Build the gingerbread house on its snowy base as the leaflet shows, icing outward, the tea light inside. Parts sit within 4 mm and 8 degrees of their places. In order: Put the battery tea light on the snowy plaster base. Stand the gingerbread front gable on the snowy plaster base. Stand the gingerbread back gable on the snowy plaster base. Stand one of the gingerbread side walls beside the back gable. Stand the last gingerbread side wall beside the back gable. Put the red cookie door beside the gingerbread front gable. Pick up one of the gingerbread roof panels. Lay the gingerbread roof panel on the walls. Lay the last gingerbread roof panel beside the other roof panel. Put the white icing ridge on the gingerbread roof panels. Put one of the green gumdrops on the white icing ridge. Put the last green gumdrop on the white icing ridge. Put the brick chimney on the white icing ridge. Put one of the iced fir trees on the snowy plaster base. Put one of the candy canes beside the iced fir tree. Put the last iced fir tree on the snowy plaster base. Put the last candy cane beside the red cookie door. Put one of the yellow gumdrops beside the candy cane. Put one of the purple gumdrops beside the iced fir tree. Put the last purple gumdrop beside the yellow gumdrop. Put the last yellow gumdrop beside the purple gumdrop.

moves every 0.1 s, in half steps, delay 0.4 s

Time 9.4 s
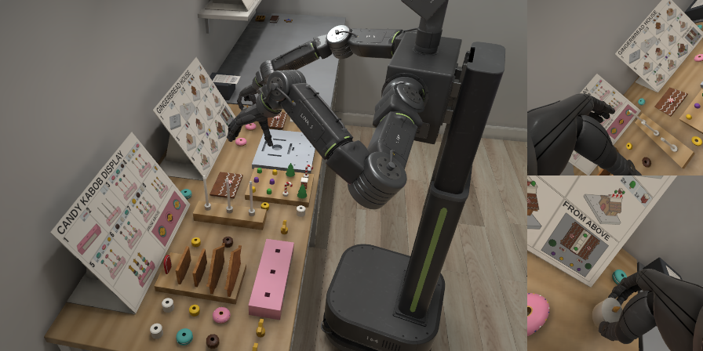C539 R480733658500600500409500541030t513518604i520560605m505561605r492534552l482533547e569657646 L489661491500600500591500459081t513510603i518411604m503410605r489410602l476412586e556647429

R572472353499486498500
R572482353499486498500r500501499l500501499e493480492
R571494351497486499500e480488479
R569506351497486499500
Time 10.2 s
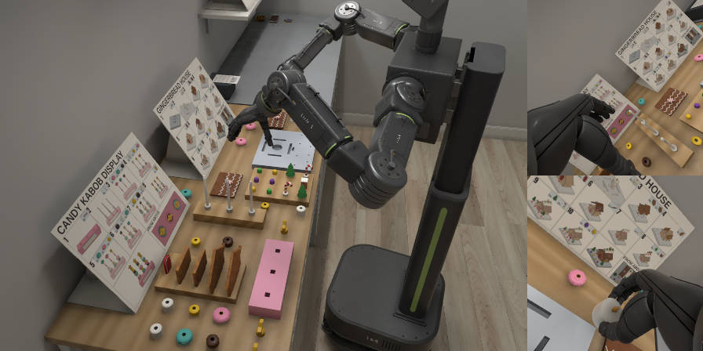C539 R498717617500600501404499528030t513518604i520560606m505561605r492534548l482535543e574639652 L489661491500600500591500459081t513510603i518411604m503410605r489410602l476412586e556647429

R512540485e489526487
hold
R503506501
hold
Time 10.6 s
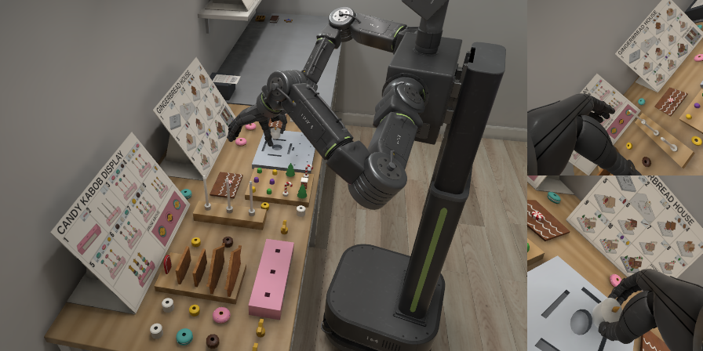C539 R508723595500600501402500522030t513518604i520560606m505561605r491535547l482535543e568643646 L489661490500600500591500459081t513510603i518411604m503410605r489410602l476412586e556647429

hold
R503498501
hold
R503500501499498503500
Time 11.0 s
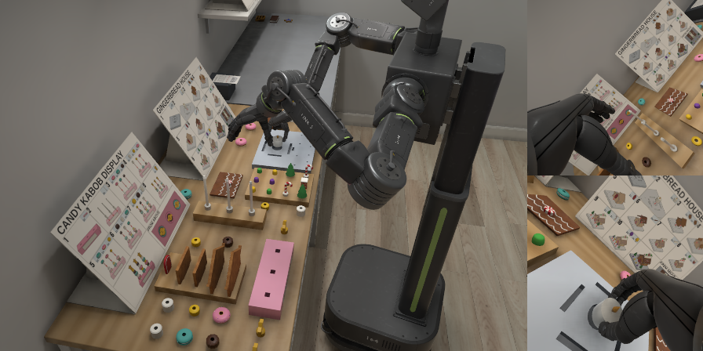C539 R509728593501600500402501521030t513518604i520560606m505561605r491535547l482535543e567646644 L489661491500600500591500459081t513510603i518411604m503410605r489410602l476412586e555647429

R501504502496498506500
R501510502496500506500
R501512502
R500512500499500503500
R502510499
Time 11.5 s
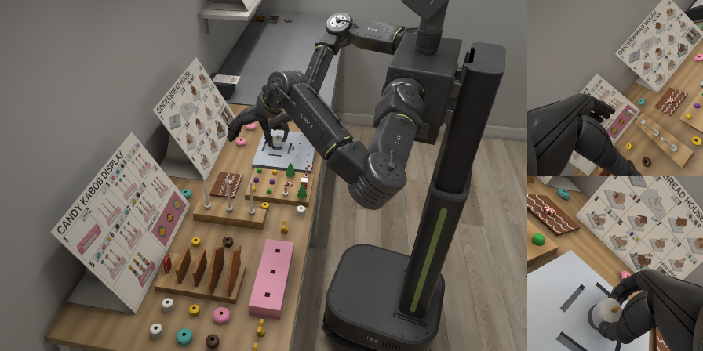C539 R509729593500600500402500521030t513518604i520560606m505561605r491535547l482535543e567647644 L489661490500600500591500459081t513510603i518411604m503410605r489410602l476412586e555647429

R502510499
R503508501
R503510501
R503510501
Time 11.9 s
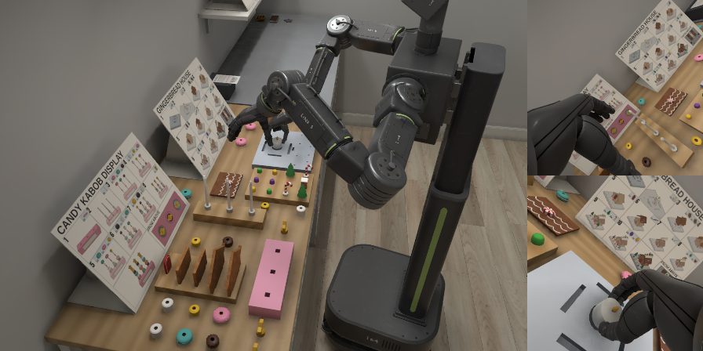C539 R508731593498600498402498521030t513518604i520560606m505561605r491535547l482535543e568649645 L489661491500600500591500459081t513510603i518411604m503410605r489410602l476412586e555647429

R503510501
R503510501
R503508501
R503506501
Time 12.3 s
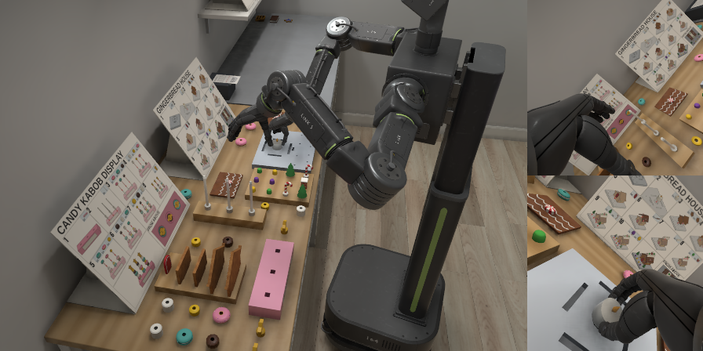C539 R508732593498600498402498520030t513518604i520560606m505561605r491535547l482535543e568650645 L489661490500600500591500459081t513510603i518411604m503410605r489410602l476412586e555647429

hold
hold
hold
Rt501511498i499494499m500495499r500501500
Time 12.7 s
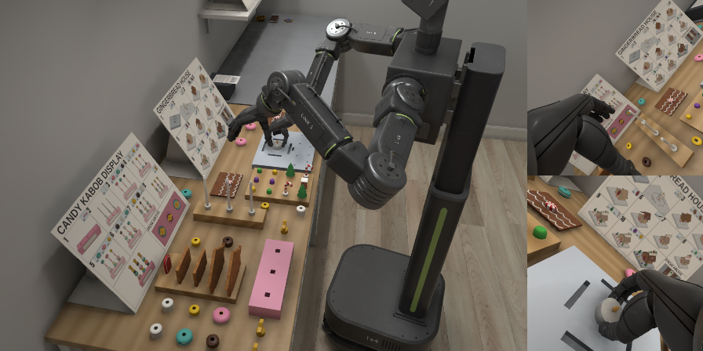C539 R508734593498600498402498520030t513518604i520560606m505561605r491535547l482535543e568652645 L489661490500600500591500459081t513510603i518411604m503410605r489410602l476412586e555647429

R503500501t500504500i500498500m500498500
Rt500499500i500501500m500501500r500499500
Rt500499500i500501500m500501500r500499500
Rt500498500i500502500m500502500
Rt500498500i500502500m500502500
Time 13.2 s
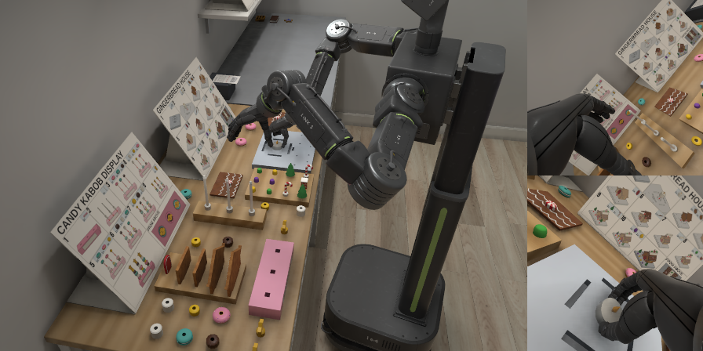C539 R508735593498600498402498520030t513518604i520560606m506561605r491535547l482535543e568652645 L489661490500600500591500459081t513510603i518411604m503410605r489410602l476412586e555647429

Rt500495500i500506500m500505500r500500501l500499501
Rt500495500i500506500m500505500
Rr500499505l500498504
Rr500499504l500499503
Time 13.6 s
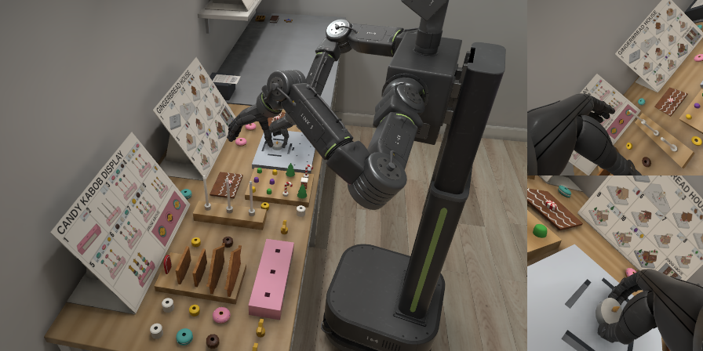C539 R508735593498600498402498520034t513515605i520562606m506563605r491535547l482535543e568652645 L489661490500600500591500459081t513510603i518411604m503410605r489410602l476412586e555647429

Rl501498503 L503500501
Rr500500502l501499502 L501500502502498499500
Rl501499502 L498504501
Rr500500502 L496504501504498499500
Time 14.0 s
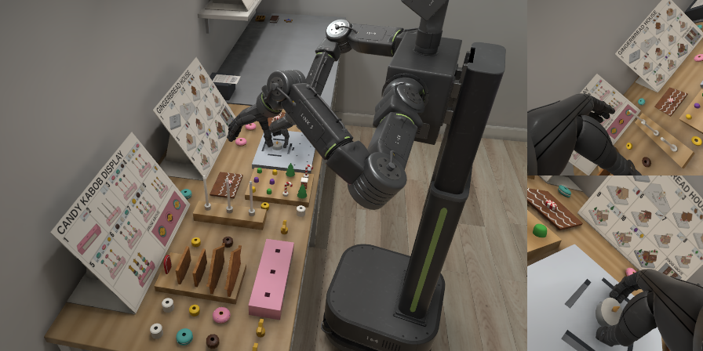C539 R508735593498600498402498520045t513511605i520568606m506568605r492534549l482534544e568652645 L489661490500600500591500459081t513510603i518411604m503410605r489410602l476412586e555647429

Rr500500502l500500501e499500496 L494508502506498498500e494512502
L494508502508496497500e495516504
Rr500500501l500500501 L491512503508496497500e493518505
Rr500500501l500501501 L489514506508496497500e491516505
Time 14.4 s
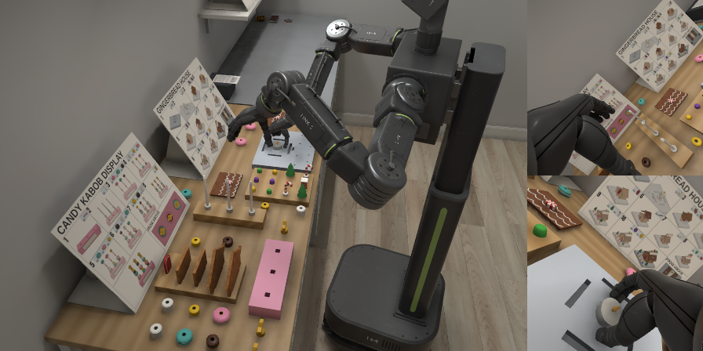C539 R508735593498600498402498520046t513510605i520569606m506568605r492534553l482532548e568652645 L489661491501600501592500460081t513510603i518411604m503410605r489410602l476412586e555648429

L488516508509496497500e486516509
L487516511509496497500e484518510
L484516514511496496500e482518510
L483518519511498494500e481516511
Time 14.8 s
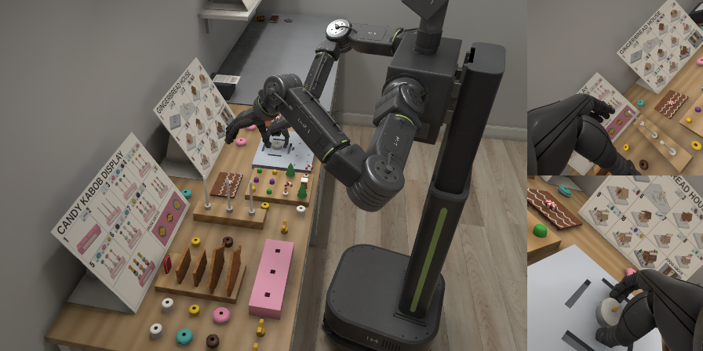C539 R508735593498600498402498520046t513510605i520569606m506568605r492534555l482532549e568652645 L487663491502600505592500461081t513510603i518411604m503410605r489410602l476412586e555650430

L483520523511498494500e479516512
L482520527509498495500e474516515
L481520530509498497500e475516515
L480516534508500497500e469512519
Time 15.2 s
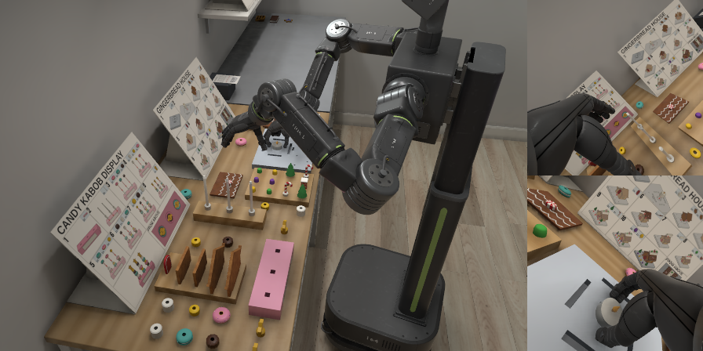C539 R508735593498600498402498520046t513510605i520569606m506568605r492534555l482533550e568652645 L484666493504599510593500463081t513510603i518411604m503410605r489410602l476412586e553653431

L479516537507500495500e467508520
L480514539505502496500e467506520
L478512541e465496521
L478510541502502499500e467494520
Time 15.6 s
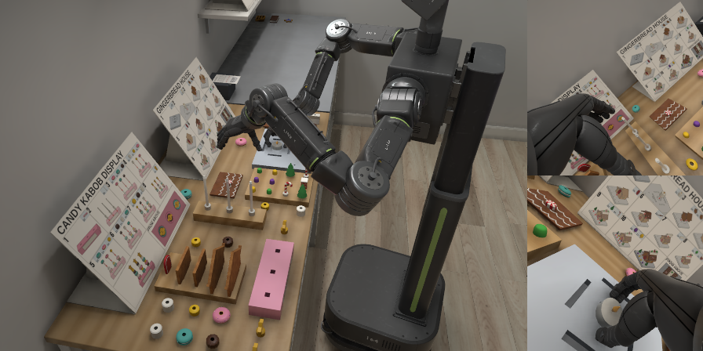C539 R508735593498600498402498520046t513510605i520569606m506568605r492534555l482533550e568652645 L481670497508598516593498464081t513510603i518411604m503410605r489410602l476412586e549656433

L478506539500502500500e464490523
L477504538e465488523
L478502533496500501500e467484522
L478500529494500502500e467474522
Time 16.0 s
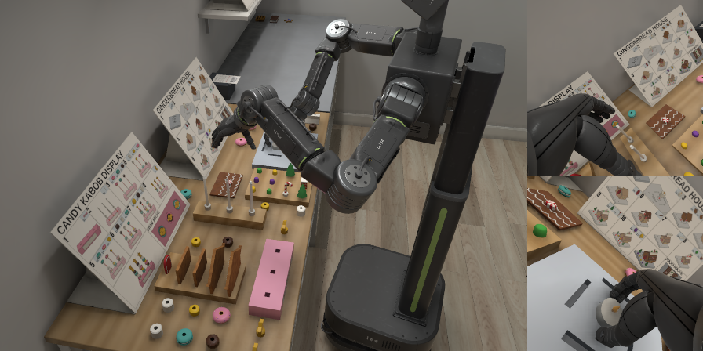C539 R508735593498600498402498520046t513510605i520569606m506568605r492534555l482533550e568652645 L477672503511598519593497464081t513510603i518411604m503410605r489410602l476412586e543657437

L478496522492498503500e472472518
L478494516491498505500e474468517
L478492510491496505500e479468514
L479490505489496506500e481466513
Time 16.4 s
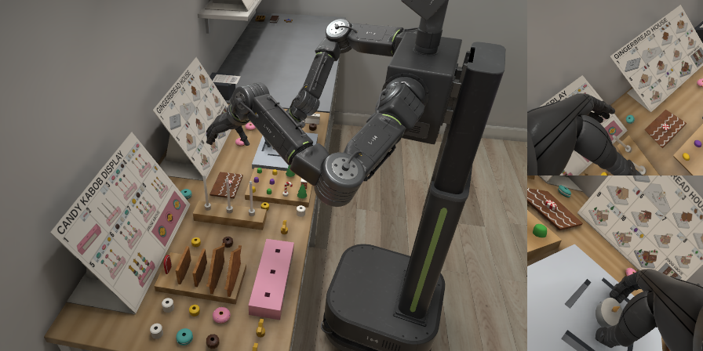C539 R508735593498600498402498520046t513510605i520569606m506568605r492534555l482533550e568652645 L472674510511598518593496463081t513510603i518411604m503410605r489410602l476412586e537654440

Re500500500 L478490499489494506500e485464512
Re501500502 L478488493489494506500e489464510
L479488488489492506500e493468509
L480486484489492506500e494468508
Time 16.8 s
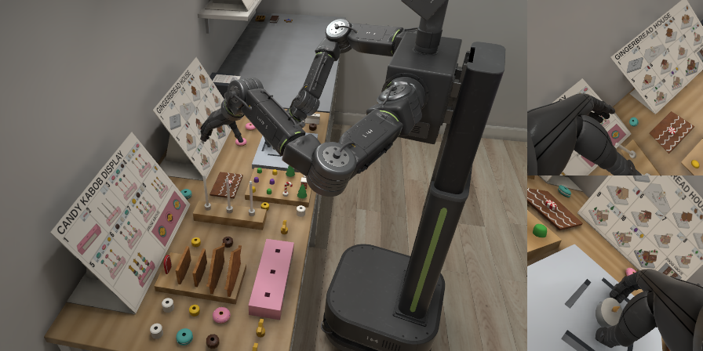C539 R508735593498600498402498520046t513510605i520569606m506568605r492534555l482533550e568652644 L468673513509599514593496464081t513510603i518411604m503410605r489410602l476412586e533649443

L483486481489492506500e498468505
L485486480492492507500e501472502
L487486481494494506500e501478502
L489488481493494505500e501480502
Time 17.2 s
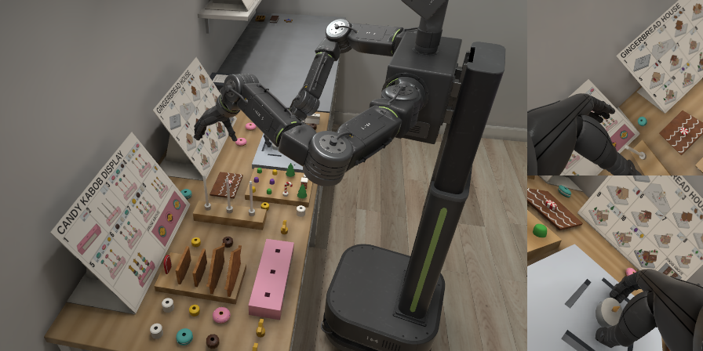C539 R508735593498600498402498520046t513510605i520569606m506568605r492534555l482533550e568652645 L463672512506600508595497468081t513510603i518411604m503410605r489410602l476412586e531643445

L492490484494494502500e501482502
L495490487494494502500e501484502
L497492491e499492503
L500494494499498503500e502494499
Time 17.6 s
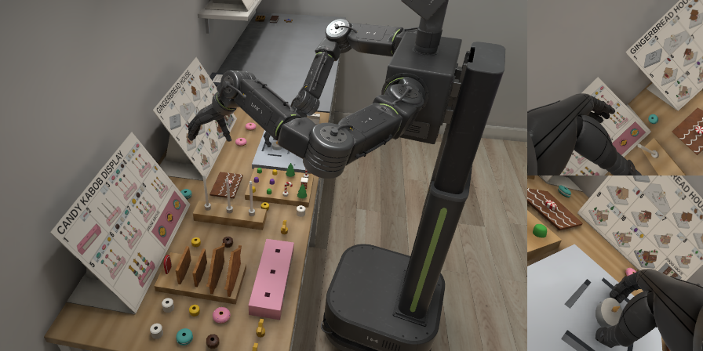C539 R508735593498600498402498520046t513510605i520569606m506568605r492534555l482533550e568652644 L460670508502600503596499472081t513510603i518411604m503410605r489410602l476412586e532638445

hold
hold
L503498501
hold
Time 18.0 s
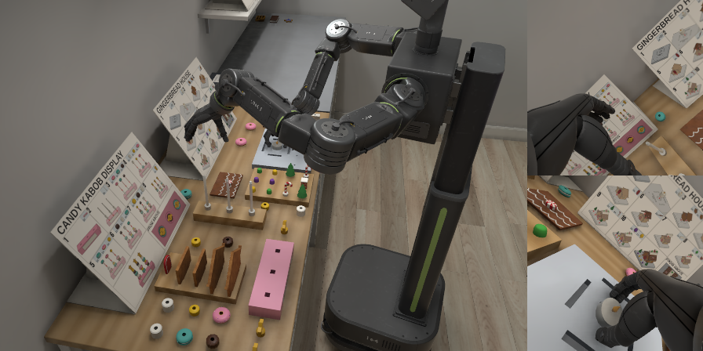C539 R508735593498600498402498520046t513510605i520569606m506568605r492534555l482533550e568652645 L458668505501600500597499476081t513510603i518411604m503410605r489410602l476412586e532636445

hold
hold
hold
L505496502
L507496502
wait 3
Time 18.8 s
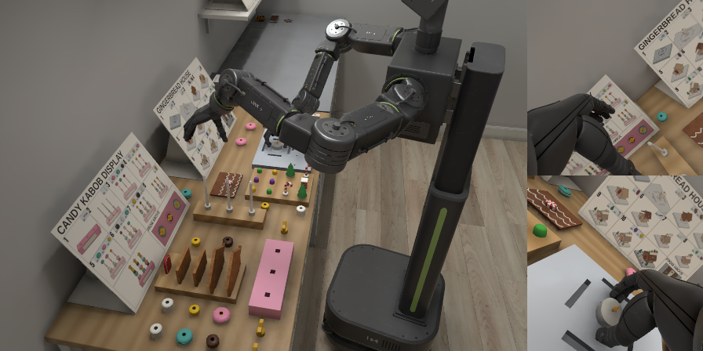C539 R508735593498600498402498520046t513510605i520569606m506568605r492534555l482533550e568652645 L458668505500600500597500476081t513510603i518411604m503410605r489410602l476412586e532635445

hold
Lr500502500
Li501500500m501500500r500521501l501508504
Li502500500r501546487l503534504
Lm502500500r502549465l506552486
Lr502532455l505543464
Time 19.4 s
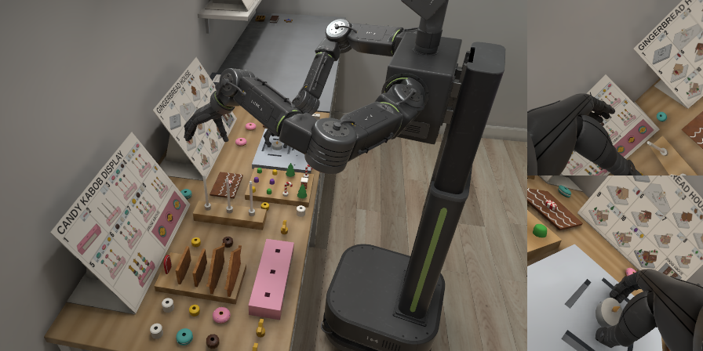C539 R508735593498600498402498520046t513510605i520569606m506568605r492534555l482533550e568652645 L458668505500600500597500476081t513510603i518411604m503410605r489410602l476412586e532635444

Ll503520464
Ll500502478
Lr500500496l500500494
R503496501 L503500497498500501500t500497501i500506501m500503500l500499497
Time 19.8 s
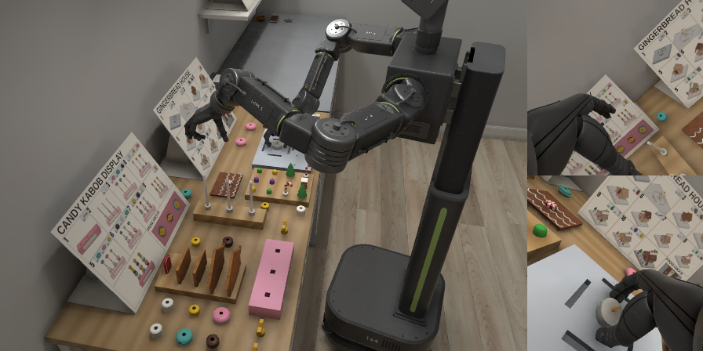C539 R508735593498600498402498520046t513510605i520569606m506568605r492534555l482533550e568652645 L458668505500600500597500476081t513510603i520411604m505410605r491462578l481459582e532635444

R503486501 L508512480494500502500t500491501i500512501m500509500
R503472503500502500500 L513528457490498501500t500489501i500514501m500512500
R503454509500504500500 L521548425484498503500t500488500i500512500m500512500
R503440522500510500500e509460514 L526564398480498505500t500489500i500511500m500512500
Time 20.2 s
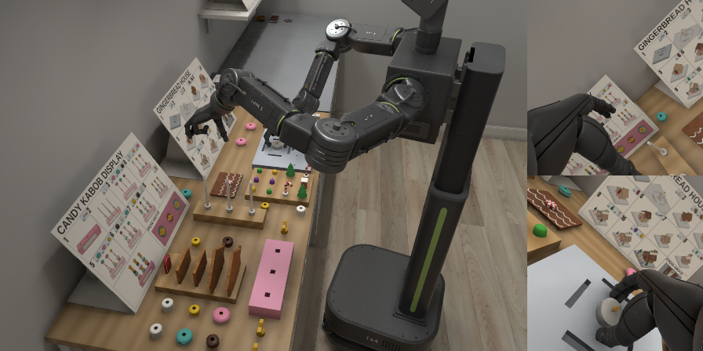C539 R508735593498600498402498520046t513510605i520569606m506568605r492534555l482533550e568652645 L458668505500600500597500476081t513511603i520411604m506411605r492467556l482468552e532635444

R499426547500520500500e519446523 L528578380477498506500t500488500i500511500m500512500
R498416573501532497500e527436529 L530586373474496505500t500487500i500511500m500512500
R495410595501540497500 L530590371472496505500t500488500i500511500m500512500
R495412608501544496500 L529590376472496505500t500490500i500506500m500508500
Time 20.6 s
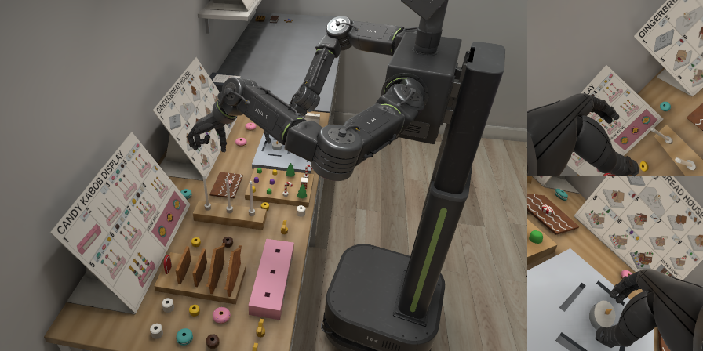C539 R508730594498600498402498522046t513510605i520569606m506568605r492534555l482533550e568650646 L460674496499600494597500477059t513497605i520428606m505424605r492467556l482467551e536638441

R494420610501544497500 L527592381474498505500t500497500i500504500m500505500
R495430601501542497500 L522590393478498503500t500496500m500503500
R496446582501534497500e525472517 L517580420484498503500t500496499i500503499m500503499l500500499
R497462558501524497500e516476509 L508562449t501487497i499507498m500507498r500500498l500500498
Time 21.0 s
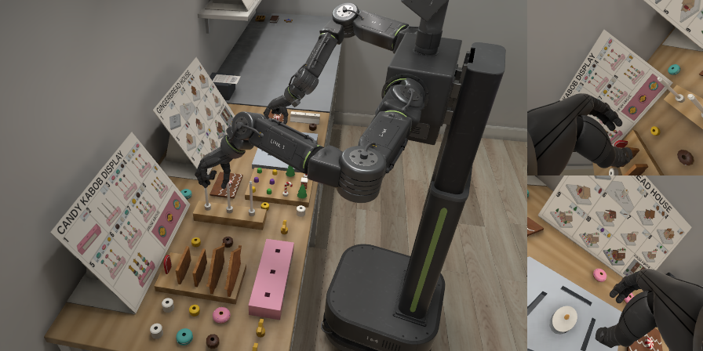C539 R508716607498600499408499539046t513510605i520569606m506568605r492534555l482533550e573640650 L464689474495598479598500478030t513483605i520442606m505439605r492467556l482467551e547646433

R499480534501514497500 L505536477t500497500i500501500m500501500r500499500l501500500
R501492516502506499500 L502516493498500501500t500502501i501497501
L502502499i501496501m500497501r500500501l500500501
L503498501
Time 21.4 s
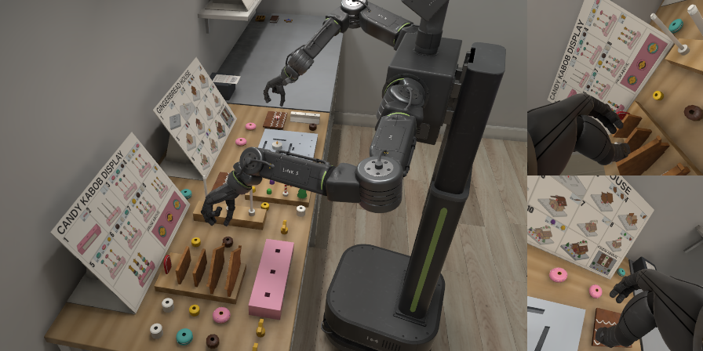C539 R507705623500600499420500559046t513510605i520569606m506568605r492534555l482533550e580633656 L467704456494594468598500480020t513477604i520445605m505444605r492467556l482467550e557649429

hold
L502500499
L500514494
L500528487
